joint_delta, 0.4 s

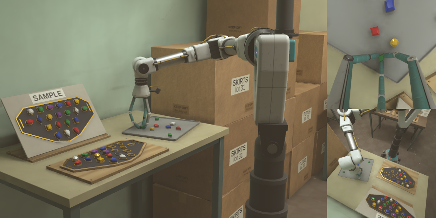R joints 78 70 -91 88 85 -77 -61, 544 -544 17, 0 0 -100, 19 98 0, 16, tips 0 -15 199, 12 7 199, -12 7 199. Torso joints 386. Base. Camera 156 1377 569, 14 -96 -23, -99 -15 0

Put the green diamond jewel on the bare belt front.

R509505505508502486502484t500507498i492494497m508494497 B500500500
